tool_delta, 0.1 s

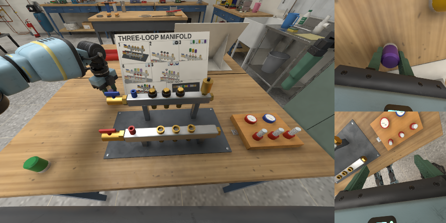R 328 146 193, -1 100 0, 96 1 -29, 110. L -285 378 445, 0 100 0, 40 1 91, 36. Base. Head 0 49. Camera 406, 0 75 66, 100 0 0

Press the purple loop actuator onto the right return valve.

L500500492500500500491
